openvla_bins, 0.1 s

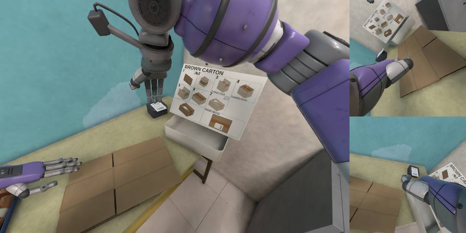R -66 -31 332, -4 91 41, -18 -41 90, 2, tips 54 89 72, 21 105 124, 4 106 125, -12 107 122. L -449 239 406, -12 70 71, -80 35 -49, 42, tips 54 -91 68, 27 -143 97, 5 -153 102, -17 -145 97. Base. Camera 521, 0 -80 -60

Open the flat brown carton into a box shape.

129 142 138 119 138 148 2 128 128 128 128 129 127 128 128 128 128 128 128 120 131 122 124 129 134 112 128 128 128 128 128 128 128 128 128 128 128 128 128 128 128
